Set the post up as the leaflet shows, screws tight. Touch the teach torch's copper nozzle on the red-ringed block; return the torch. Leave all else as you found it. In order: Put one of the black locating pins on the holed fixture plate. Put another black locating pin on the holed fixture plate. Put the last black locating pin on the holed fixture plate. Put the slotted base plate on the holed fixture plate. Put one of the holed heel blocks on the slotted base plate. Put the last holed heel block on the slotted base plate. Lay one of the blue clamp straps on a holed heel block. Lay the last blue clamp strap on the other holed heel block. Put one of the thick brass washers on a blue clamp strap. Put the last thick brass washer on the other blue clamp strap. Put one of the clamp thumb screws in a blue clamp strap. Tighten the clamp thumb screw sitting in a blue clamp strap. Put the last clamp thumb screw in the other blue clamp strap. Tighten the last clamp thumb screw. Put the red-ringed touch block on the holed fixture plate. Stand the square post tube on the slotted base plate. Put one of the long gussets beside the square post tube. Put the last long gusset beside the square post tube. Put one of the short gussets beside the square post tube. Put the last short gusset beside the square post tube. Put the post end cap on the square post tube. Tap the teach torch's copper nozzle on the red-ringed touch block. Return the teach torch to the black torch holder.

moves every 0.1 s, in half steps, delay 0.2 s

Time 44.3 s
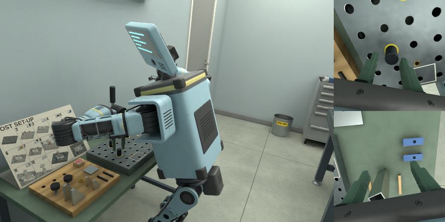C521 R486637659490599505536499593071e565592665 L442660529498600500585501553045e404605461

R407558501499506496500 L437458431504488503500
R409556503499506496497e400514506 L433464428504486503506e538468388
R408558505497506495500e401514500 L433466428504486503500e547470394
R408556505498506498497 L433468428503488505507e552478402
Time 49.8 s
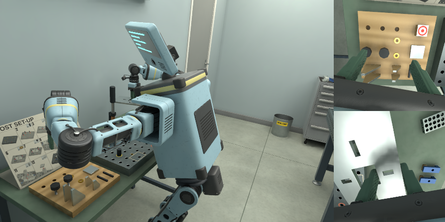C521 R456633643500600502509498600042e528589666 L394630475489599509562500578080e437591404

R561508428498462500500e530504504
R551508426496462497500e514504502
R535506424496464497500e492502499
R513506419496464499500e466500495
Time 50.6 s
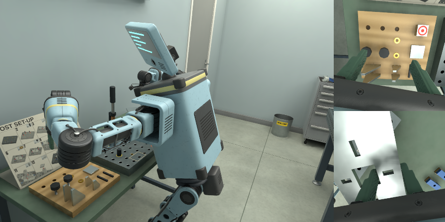C521 R469637610500600502454498589042e522590665 L394629475489599509562500578080e437591404

R462506410498462498500e403500460
R462504410498464498500e406500452
R462508410498464500500e410504447
R460516410498464500500e415510442
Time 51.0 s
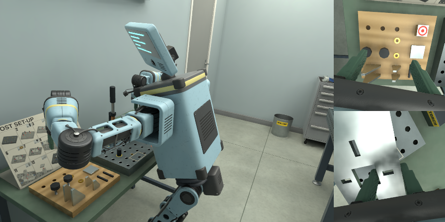C521 R461639591500600502431499573042e500590655 L394629475488599509562500578080e437591404

R462524414498466500500e424514439
R466548429498472500500e441528445
R471574447498478498500e457544458
R478590471498488498500e478552473
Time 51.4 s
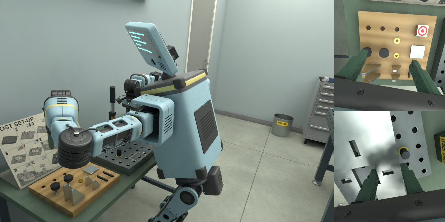C521 R453647572499600502415499553042e483595642 L394630475489599509562500578080e437591404

R484596488e494556485
R490584497e501548492
R494564501e503536496
R498534502e502518498
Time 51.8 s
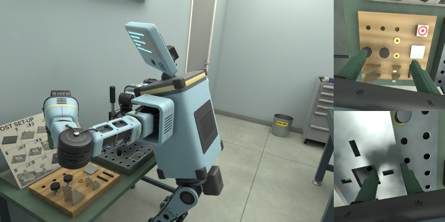C521 R449665568500600501412499548042e480606637 L394629475489599509562500578080e437591404

R500508500e502504500
Re502498502
R502496500498500498500
R502496500
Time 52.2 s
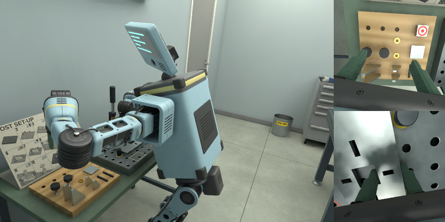C521 R448672568500600501413499549042e480608637 L394630475489599509562500578080e437591404

R500504500498500498500
R500514500497500495500
R496512499
R494504499
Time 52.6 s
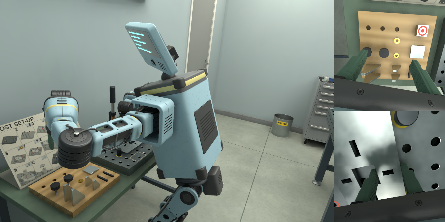C521 R448674568501600500413501548042e481610637 L394630475489599509562500578080e437591404

R492500497498500498500
R494500497
R496498497
R498500500
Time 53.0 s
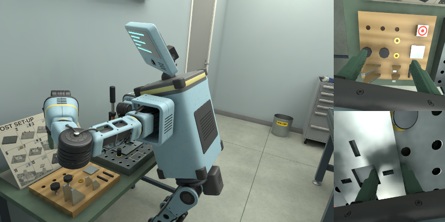C521 R447675568502600500413502548042e480610636 L394630475489599509562500578080e436591404

hold
hold
R500498500
R502502500500500500512
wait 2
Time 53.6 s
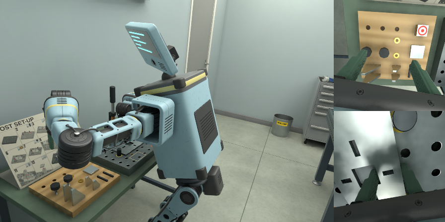C521 R447675568501600500413501548042e480610636 L394630475489599509562500578080e436591404

hold
R500496500
R501474504
R502450512500498500500
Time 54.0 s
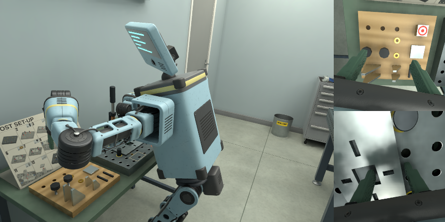C521 R447675568502600500413502548054e480611636 L394630475489599509562500578080e436591404

R511438538502496498500
R519444565505494497503
R522468588506492497500e549464553
R525492598506490497500
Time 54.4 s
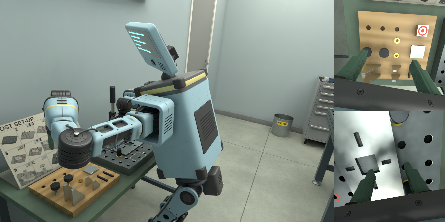C521 R449663576502600501411502546056e485604642 L394630475489599509562500578080e437591404

R528506601509490495500
R528510603509490495500
R526508603508490497500
R526508603508490497504
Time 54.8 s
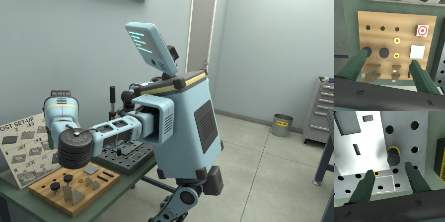C521 R454663595505600506408502540057e499600654 L394630475489599509562500578080e437591404

R526510603508490497500e570488534
R524510604508490497500e567486528
R518508603508490497500e563488523
R510510602508490497503
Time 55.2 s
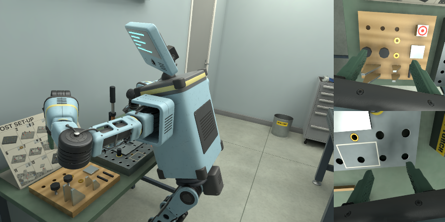C521 R460665621506599513405501532061e515598662 L394630475489599509562500578080e437591404

R499510605508490497500
R491508606508490497500
R483508605508490499500
R480510602508490499503
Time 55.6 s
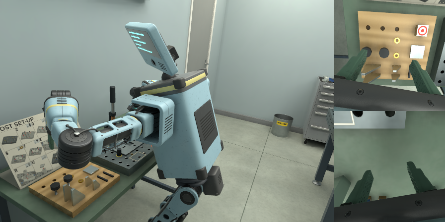C521 R460667644507598519403502524064e524597665 L394630475489599509562500578080e437591404

R477510604508490499500
R477508604510490499500e496496499
R478508602510490499500e490496499
R476508602508490499503e484502496
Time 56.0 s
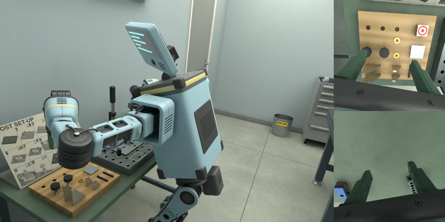C521 R455669667506597525401502517067e525597666 L394630475489599509562500578080e437591404

R476512602508490499500e478506495
R476516598510492501500
R484528574508494501500
R487532549504494501500
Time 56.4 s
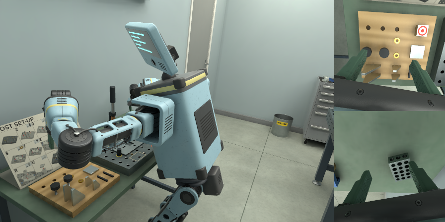C521 R451672686505595530401502511070e521599664 L394630475489599509562500578080e436591404

R493524523
hold
R498500500502500502500
hold
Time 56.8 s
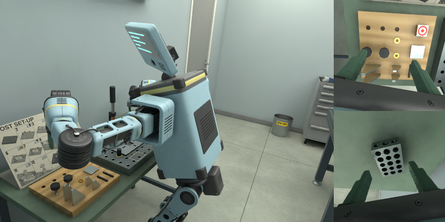C521 R449677696504594533400502508070e518601663 L394630475489599509562500578080e436591404

hold
R498506500
R498516502
R498526502
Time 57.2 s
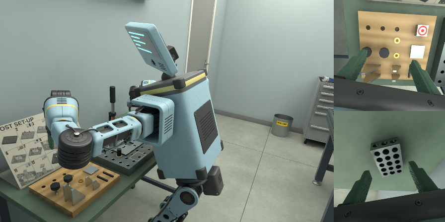C521 R449677696504594533400501508070e518601663 L394630475489599509562500578080e436591404

R498534502
R500532500
R500524500
R500514498
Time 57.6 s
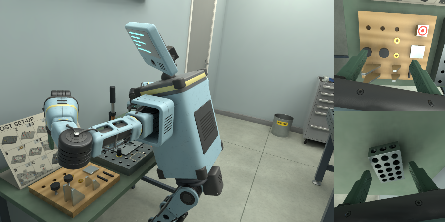C521 R448684696504594533400501508070e516605662 L394630475489599509562500578080e436591404

hold
hold
R500500500500500500460
R500500500500500500460
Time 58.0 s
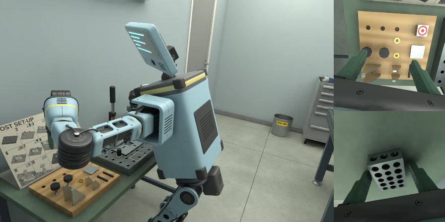C521 R448686696504594533400501508070e516606662 L394630475489599509562500578080e436591404

R500500500500500500460
R500500500500500500460
R500500500500500500490
R500500500500500500490
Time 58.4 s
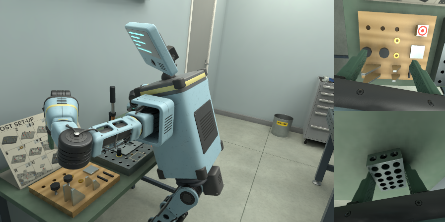C521 R448686696503594533400501508050e516606662 L394630475489599509562500578080e436591404

R500500500500500500490
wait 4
R500492500
R501482496500502500500
R505474477500514500500
R511472449500530500500
R519472422500548500500e500482502
R525476405500560500500e496484499
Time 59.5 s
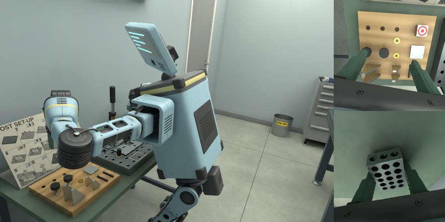C521 R449683692506594533401501515050e517604663 L394630475489599509562500578080e436591404

R529480395500564498500e492494499
R529484391500566498500e490502497
R527482391500568500500e488504496
R525480390500566500500e488502496
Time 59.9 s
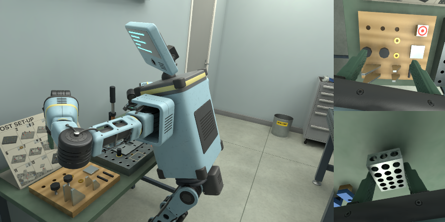C521 R455678671520594528417501556050e517602663 L394630475489599509562500578080e436591404

R528486389498566498500e488506496
R526482388498566498500e491506495
R526480388500566498500e491506495
R524482388500566500500e492508497
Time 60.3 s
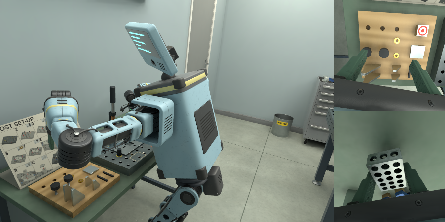C521 R462674645532594513460501592050e515603662 L394629475489599509562500578080e437591404

R524484388498566500500e494510497
R524482388498568500500e493510495
R522486388498566498500e493512495
R521492392498564498500e493514495
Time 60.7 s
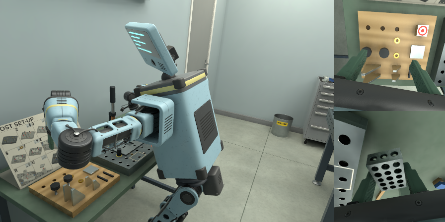C521 R467671624535594499503500600050e513605661 L394630475489599509562500578080e436591404

R516506413498552500500e495516495
R511518439498536500500e497518495
R507514467498520500500
hold
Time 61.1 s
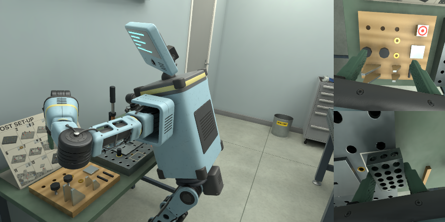C521 R471672602531594484546500589050e512608660 L394630475489599509562500578080e436591404

R500498498500502500500
hold
R500498500
hold
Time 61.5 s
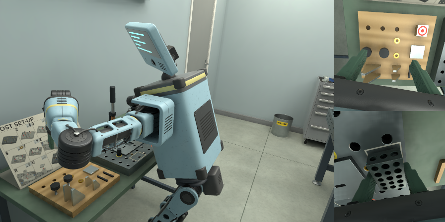C521 R472672601531594483549500587050e512609660 L394630475489599509562500578080e436591404

R498502500
R498506500
R500510500
R500508500
R500508500
